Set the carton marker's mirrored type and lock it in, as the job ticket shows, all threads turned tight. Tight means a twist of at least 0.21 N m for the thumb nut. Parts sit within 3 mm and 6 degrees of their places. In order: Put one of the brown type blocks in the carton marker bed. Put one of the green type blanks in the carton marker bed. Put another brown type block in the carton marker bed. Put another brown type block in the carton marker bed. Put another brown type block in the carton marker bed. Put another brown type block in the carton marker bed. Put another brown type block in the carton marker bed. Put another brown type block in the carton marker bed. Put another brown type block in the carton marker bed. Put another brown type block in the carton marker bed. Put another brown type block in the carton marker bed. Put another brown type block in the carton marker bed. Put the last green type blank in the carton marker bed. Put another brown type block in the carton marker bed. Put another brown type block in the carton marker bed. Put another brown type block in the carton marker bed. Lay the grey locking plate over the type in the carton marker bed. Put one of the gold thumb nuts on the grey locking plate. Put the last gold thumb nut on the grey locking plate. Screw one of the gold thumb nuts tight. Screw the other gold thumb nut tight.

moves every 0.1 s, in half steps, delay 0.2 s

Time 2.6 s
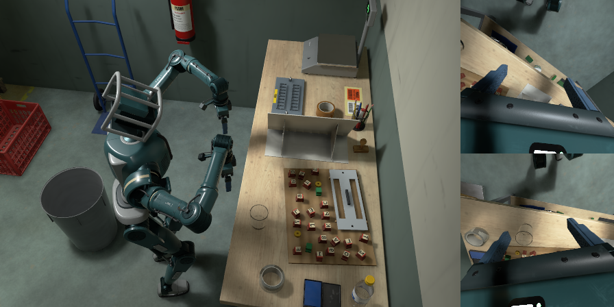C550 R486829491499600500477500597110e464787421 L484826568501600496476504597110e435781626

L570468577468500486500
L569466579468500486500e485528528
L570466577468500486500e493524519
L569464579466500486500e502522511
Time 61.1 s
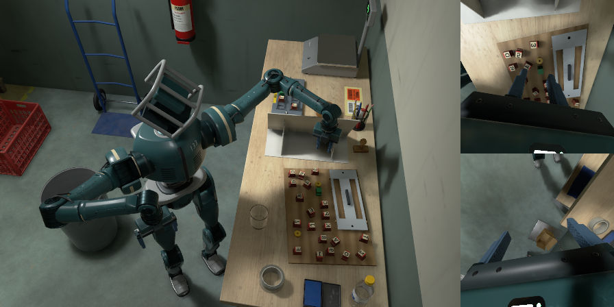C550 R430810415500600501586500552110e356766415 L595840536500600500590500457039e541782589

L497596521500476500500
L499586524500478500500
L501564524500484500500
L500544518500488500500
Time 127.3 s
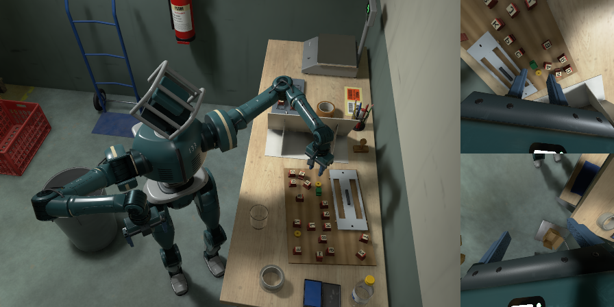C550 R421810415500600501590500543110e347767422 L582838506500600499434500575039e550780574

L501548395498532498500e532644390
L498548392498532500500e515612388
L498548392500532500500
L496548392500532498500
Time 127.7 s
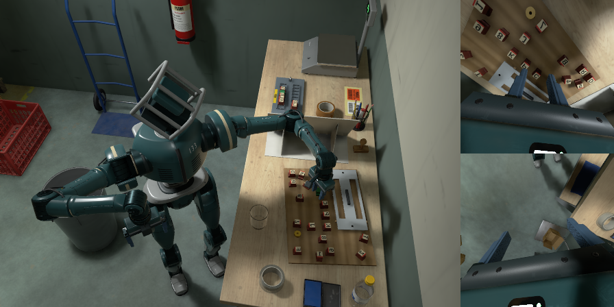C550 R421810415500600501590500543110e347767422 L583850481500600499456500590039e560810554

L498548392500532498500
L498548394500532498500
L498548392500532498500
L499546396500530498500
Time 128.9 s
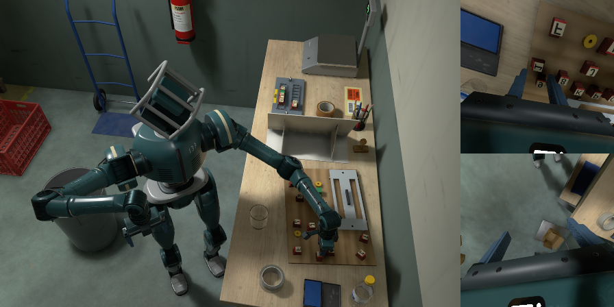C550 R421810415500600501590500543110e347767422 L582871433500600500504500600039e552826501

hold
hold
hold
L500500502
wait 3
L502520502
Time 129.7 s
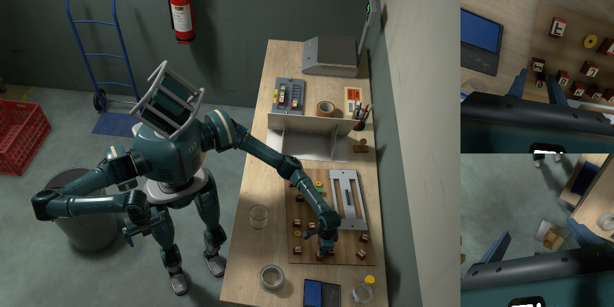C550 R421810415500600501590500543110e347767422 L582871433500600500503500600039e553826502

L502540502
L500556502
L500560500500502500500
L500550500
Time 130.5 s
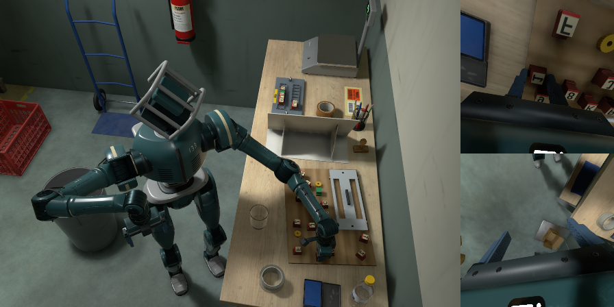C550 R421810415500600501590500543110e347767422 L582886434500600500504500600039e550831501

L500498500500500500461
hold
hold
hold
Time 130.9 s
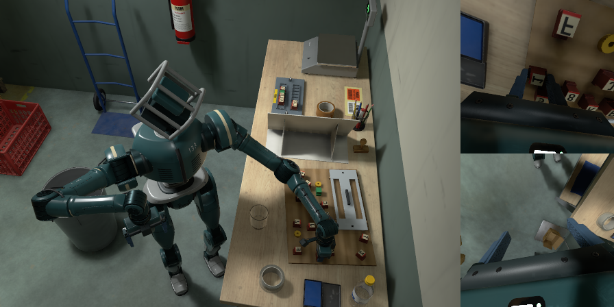C550 R421810415500600501590500543110e347767422 L582886434500600500504500600036e550831501

hold
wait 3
L502484500
L500464500
L501434504500502500500
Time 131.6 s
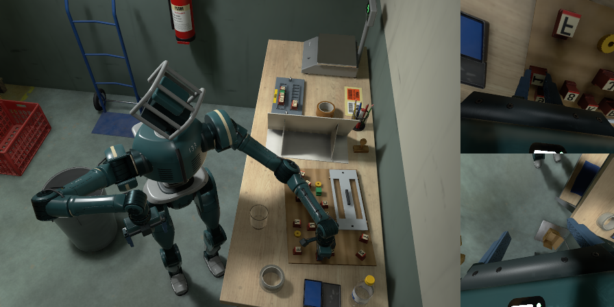C550 R421810415500600501590500543110e347767422 L582886434500600500504500600025e550831501

L499416513500504500500e522468516
L497408533500514500500
L497416558500524500500
L497426577500532502500
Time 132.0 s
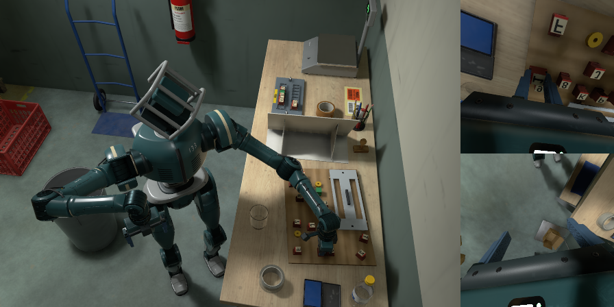C550 R421810415500600501590500543110e347767422 L583877434500600500505500600025e553827503

L496434589500536502500
L497442593502538502500e528464594
L497446595502538500500e524454597
L498448599500538502500
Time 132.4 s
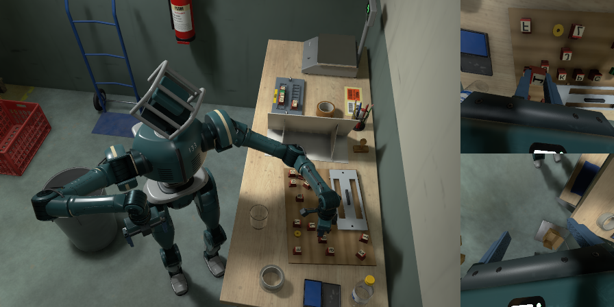C550 R421810415500600501590500543110e347767422 L582858449500600499526500596025e559823518

L498450599500540502500
L500450598500540502500
L500450598502538502500
L501446596502538500500
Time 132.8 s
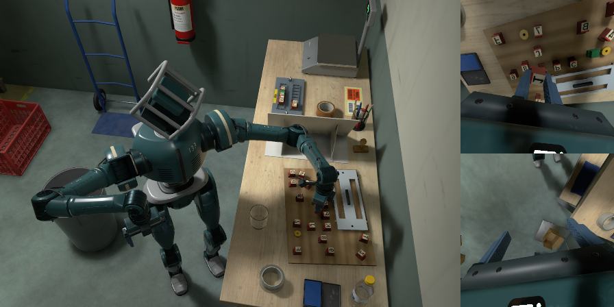C550 R421810415500600501590500543110e347767422 L581847469500600500552500586025e563814539

L503442594500538500500
L502438592500538502500
L504434589500538502500
L505434587500538500500
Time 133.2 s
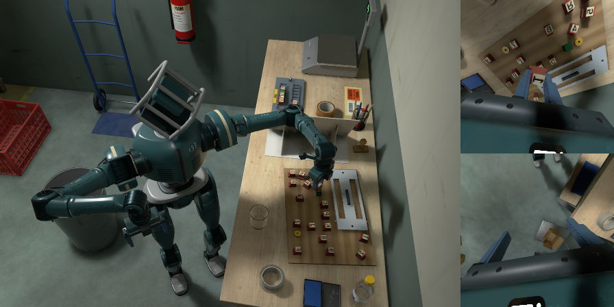C550 R421810415500600501590500543110e347767422 L581836489500600500573500568025e560802558

L507434585500538500500
L507436583502536500500e457442553
L507440574502532500500e453434546
L505454556500526500500e456436533
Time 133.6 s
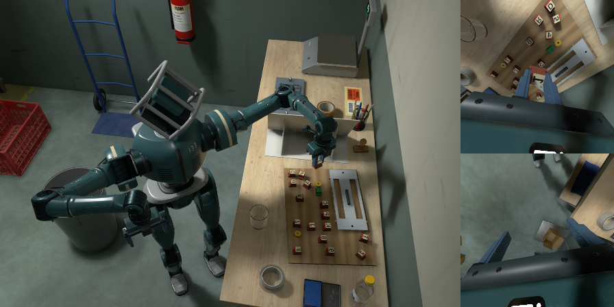C550 R421810415500600501590500543110e347767422 L582822508500600499589500546025e552789573

L503468538500518500500e466450520
L502484518
hold
L500500500500502500500
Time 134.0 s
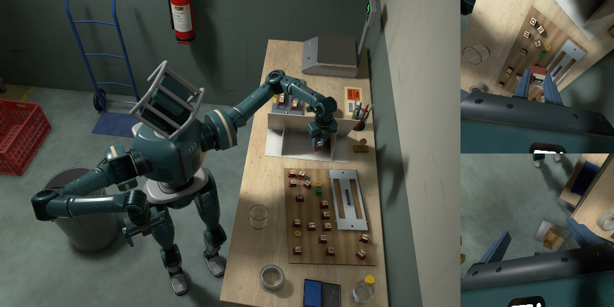C550 R420810415500600501590500543110e347767422 L583812520500600500596500528025e543776580

hold
hold
B500500501
B498502507
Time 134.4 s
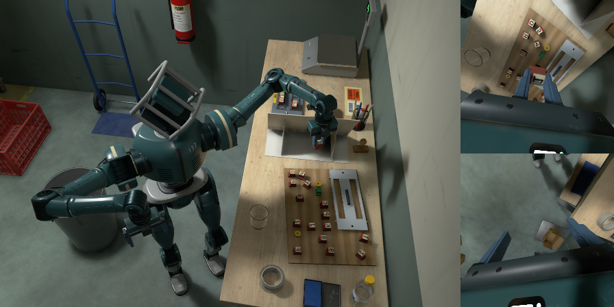C550 R421810415500600501590500543110e347767422 L583811521500600500596500526025e542776581

B495506519
B492510533
B489513547
B486516558
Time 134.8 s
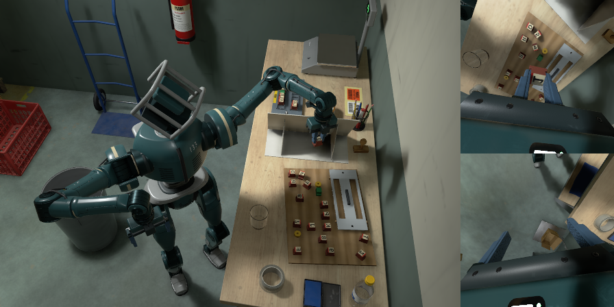C550 R425810416500600501589500546110e350767422 L583811527500600500596500530025e542776584

B484518567
B483520574
B482520577
B481521578
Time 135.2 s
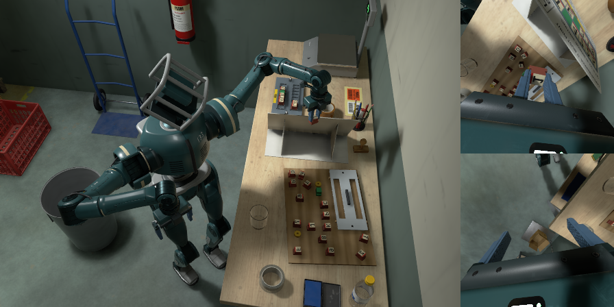C550 R446810426500600501579500561110e370767418 L583811563500600500589500546025e533776609

B481520576
B483519571
B484517564
B487515556
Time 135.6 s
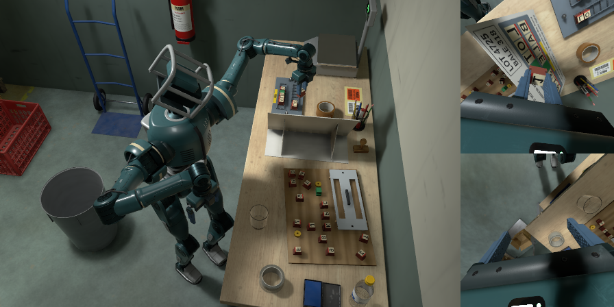C550 R470810443499600500564500577110e398767418 L574811607500600500577500564025e514776641

B490512544
B493508531
B496505516
hold
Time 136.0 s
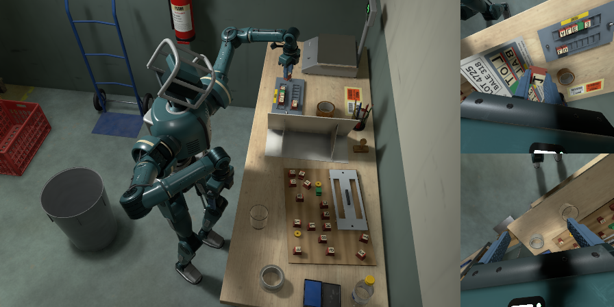C550 R484810458499600500551500586110e418767422 L561811635500600500566500575025e496776661

hold
hold
hold
hold
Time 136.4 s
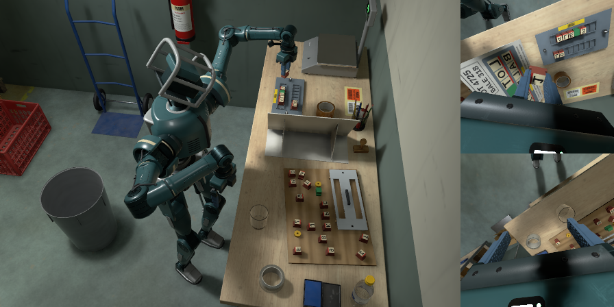C550 R486810459499600500550500587110e422767423 L560811638500600500565500576025e492776664

L502512512500506500500e492490499
L503526525500512500500e484482498
L506546545500522500500e480492503
L508560561500530500500
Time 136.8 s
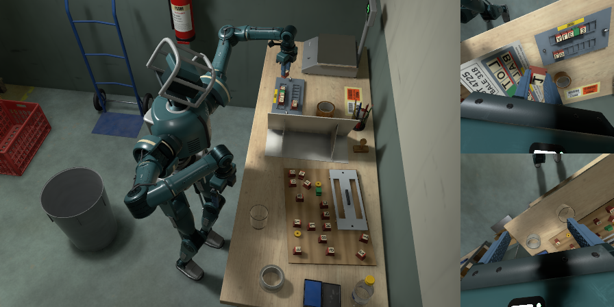C550 R486810459499600500550500587110e421767423 L560812639500600500566500575025e492775664

L512572574500534500500
L512578578500536500500
L509578579501538498500
L510578577501538498500
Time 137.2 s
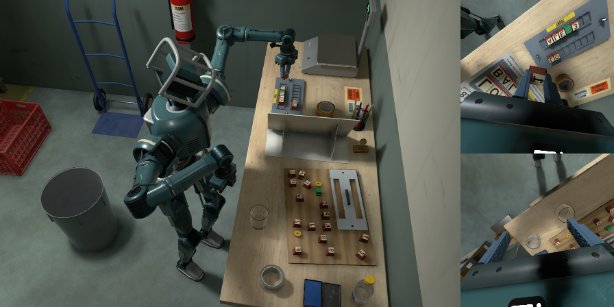C550 R486810459499600500550500587110e421767423 L562826653500600500581501559025e489775665

L510578577503538499500
L511578575502538501500
L511578580500540500500
L511578580501538498500
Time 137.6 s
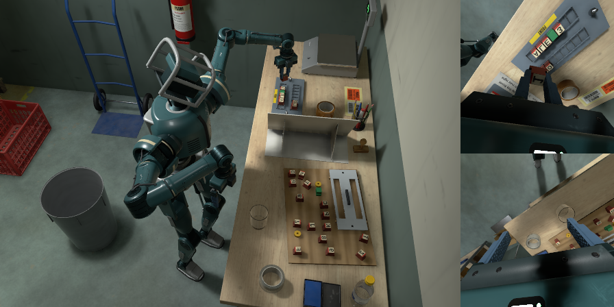C550 R486810459499600500550500587110e421767423 L564842669500600500594500535025e489779667

L512578578501538498500
L512578578503538499500
L512572574502538501500
L509566568500534500500
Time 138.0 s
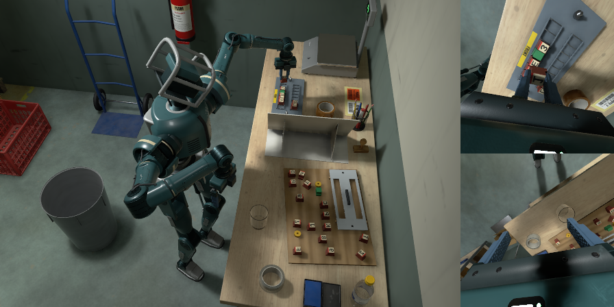C550 R486810459499600500550500587110e421767423 L566857684500600499599500511025e495786667

L507552552501526498500
L506534535501518498500
L503520519
L502510505500504500500
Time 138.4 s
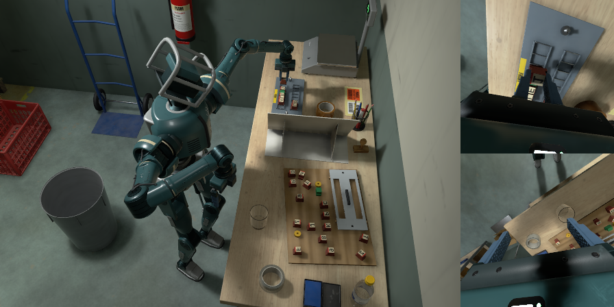C550 R486810459499600500550500587110e421767423 L568871699500600500599500486025e504794664

L500504500
hold
hold
hold
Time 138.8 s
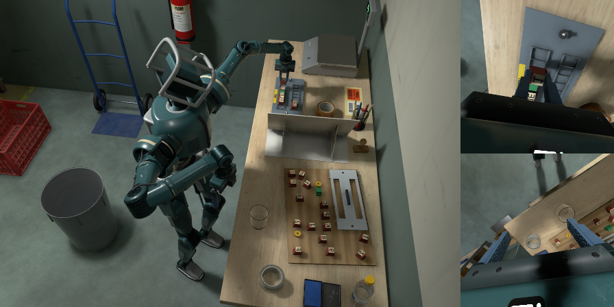C550 R486810459499600500550500587110e421767423 L568873700500600500598500483025e506796663

hold
hold
L501500498
L501500496
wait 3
L499514504
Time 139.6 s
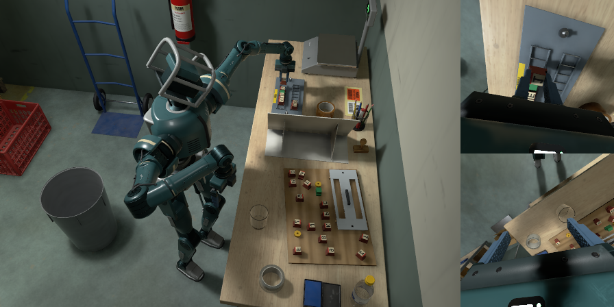C550 R486810459499600500550500587110e422767423 L568873699500600500598500483025e506795663

L499530504
L499542502
L499544502
L500536500
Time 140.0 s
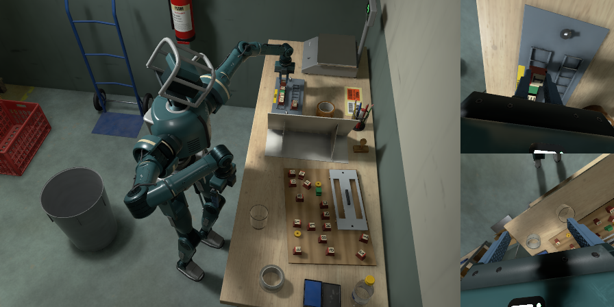C550 R486810459499600500550500587110e422767423 L568877700500600500598500483025e508797663

L500524500502500501500
L500514500
hold
hold
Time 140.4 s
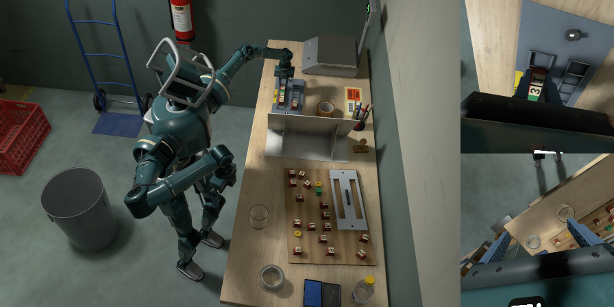C550 R486810459499600500550500587110e421767423 L568884700500600501598500483025e511799661

hold
L500500500500500500511
hold
hold
L500500500
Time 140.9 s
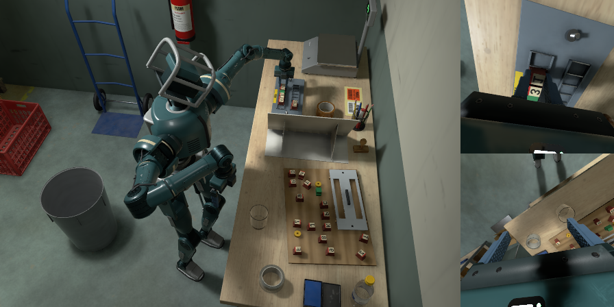C550 R486810459499600500550500587110e421767423 L568884700500600500598500483031e511800661

L500490500
L500474500
L501448498500498500500
L501420496500496500500
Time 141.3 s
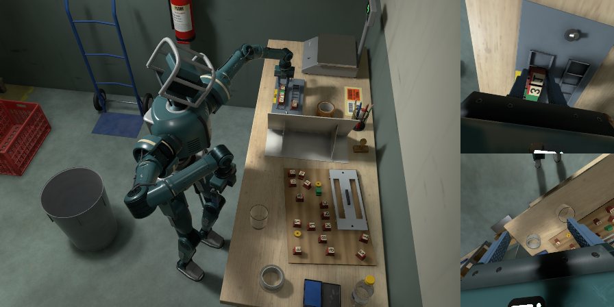C550 R486810459499600500550500587110e421767423 L568883700500600501598500483036e511799661

L506398490500490500500
L510390480500480500500
L514390469500472500500
L516392465500468500500
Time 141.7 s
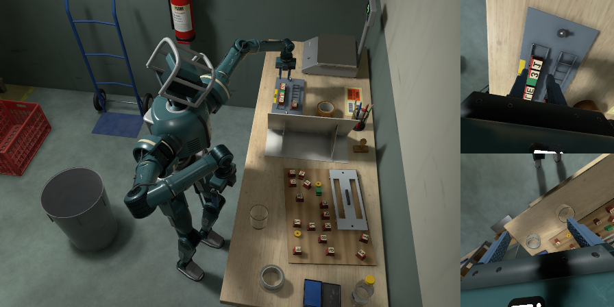C550 R486810459499600500550500587110e422767423 L569866698500600501599500488036e505794664

L519392464498466499500
L519392464498464499500
L517394462499466502500
L517400464499468502500
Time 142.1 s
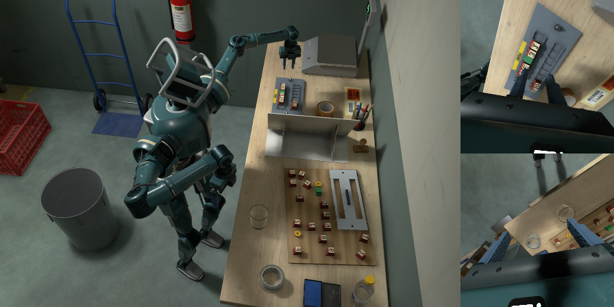C550 R486810459499600500550500587110e422767423 L572843692501600501599499511036e502790665

L516416470499472502500
L511442478500480500500
L506468485498488499500
L502486494
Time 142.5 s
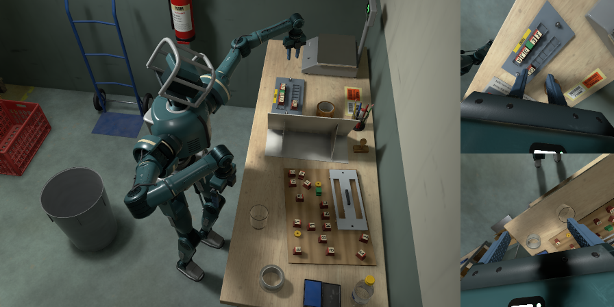C550 R486810459499600500550500587110e422767423 L575823685500600501595500532036e506790663

hold
L503502499499500502500
hold
hold
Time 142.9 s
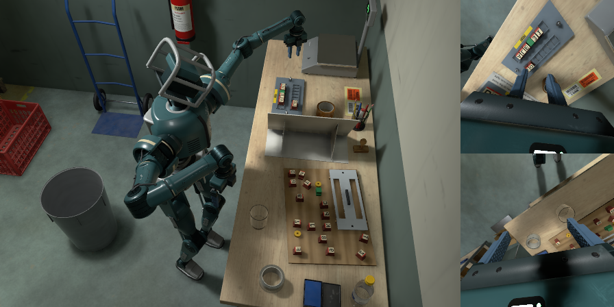C550 R486810459499600500550500587110e422767423 L576820684501600500594499535036e509791662

hold
B501498496
B504495485
B508489470
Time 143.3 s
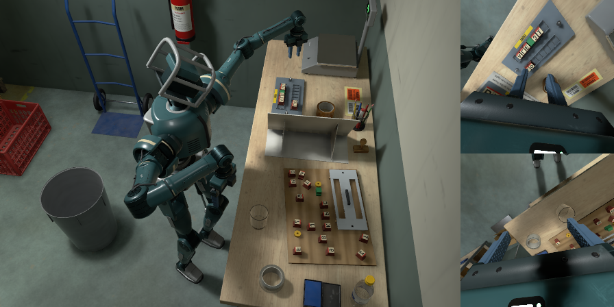C550 R486810459499600500550500587110e422767423 L576820684500600500594500535036e510792661

L500498496 B512483455
B514478442
B516475433
B518473427
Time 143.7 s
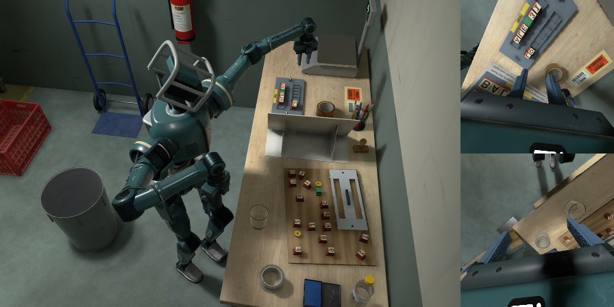C550 R477810448499600500558500581110e412767420 L589820663500600500597500526036e518792650

B518472425
B518473427
B516475434
B514479444
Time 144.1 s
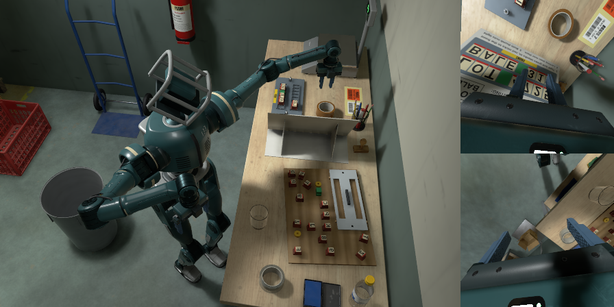C550 R458810430500600500572500569110e387767414 L608820621500600500600500508036e537792618

B510484456
B507490471
B504495486
B504498491
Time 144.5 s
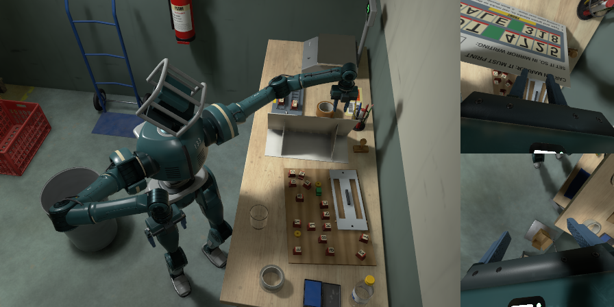C550 R436810416500600501583500555110e365767413 L617820577500600500599500490036e548792589

B508497481
B515493465
B521489449
B526486438
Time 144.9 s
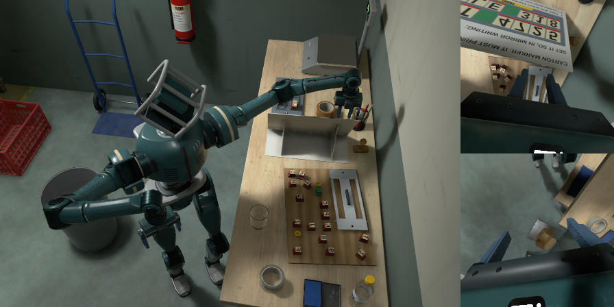C550 R432809414500600500586500551110e360767413 L621820566500600500599500485036e551792581

B529484430
B531483426
B530484426
B528485430
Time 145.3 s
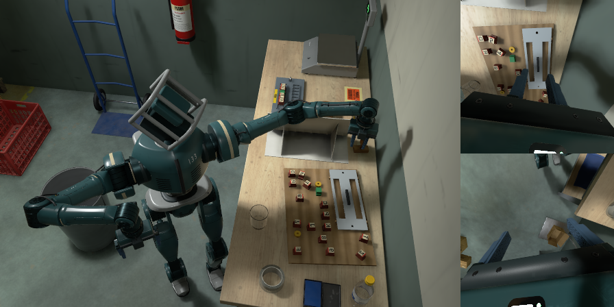C550 R413810403500600501594500535110e343767416 L626820518500600500594500467036e560792548

B525487439
B521489449
B515492463
B508496479
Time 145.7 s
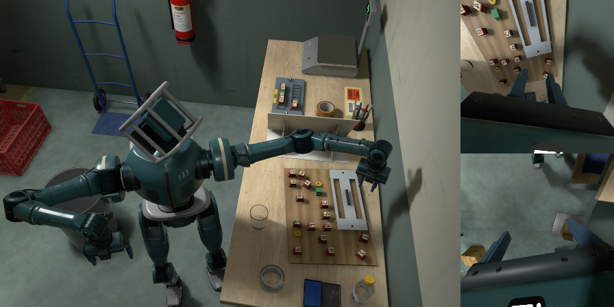C550 R393810396500600501598500518110e325767422 L623820471500600500587500451036e564792508

hold
hold
hold
hold
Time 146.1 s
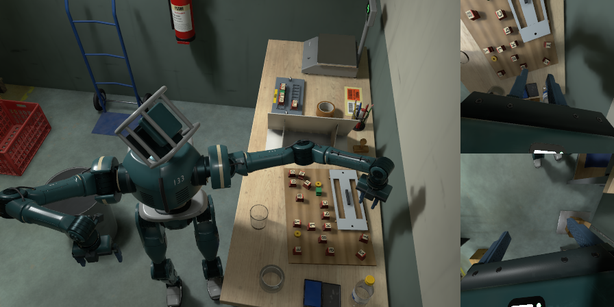C550 R385810394500600501599500511110e318767425 L620820453500600500583500445036e563792493

hold
L501516494500502500503
L504538488500506500500
L506564475500510500500
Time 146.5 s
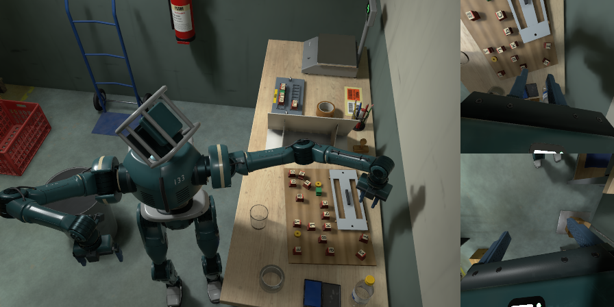C550 R385810394500600501599500511110e319767425 L620820453500600500583500445036e563792494

L509584466499514498500
L510600460499516498500
L510604460499518498500
L509604459499518498500
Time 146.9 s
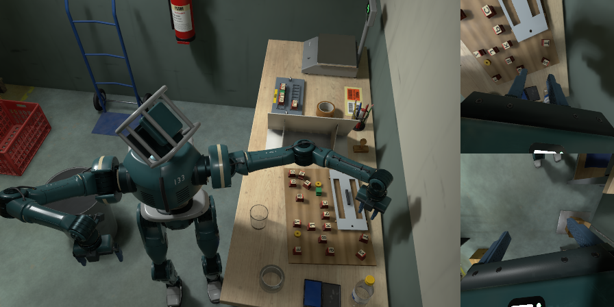C550 R385810394500600501599500511110e319767425 L621832449500600500580500440039e563793494

L511606458499518498500
L512600459499516498500
L510594463501516497500
L507572470501512497500
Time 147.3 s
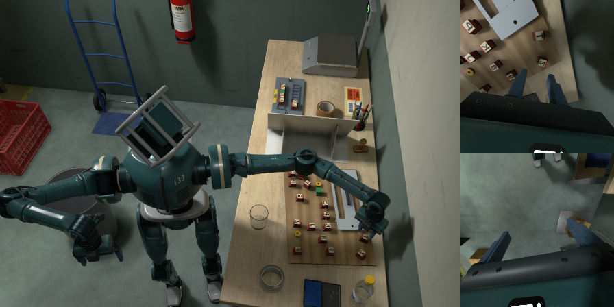C550 R385810394500600501599500511110e319767425 L624857439501600499570499429039e564799487

L504548481499508498500
L504526491
L501514497
hold
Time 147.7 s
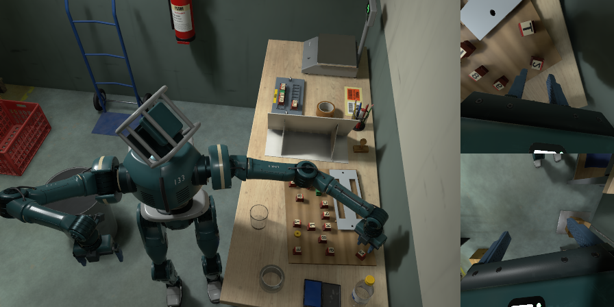C550 R385810394500600501599500511110e319767425 L625870434502600499565498424039e564807479

L500500500
hold
hold
hold
hold
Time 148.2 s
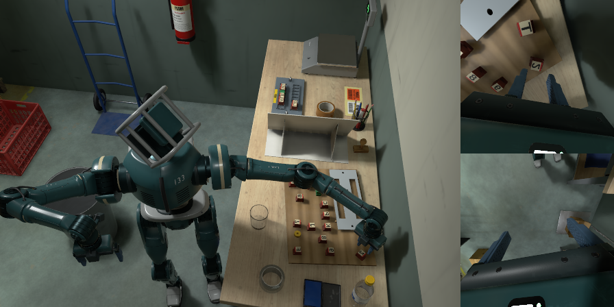C550 R385810394500600501599500511110e319767425 L625872434503600499564497423039e564808478

L500500500
L501500502
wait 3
L501518502
L501538502500502500500
L501554502
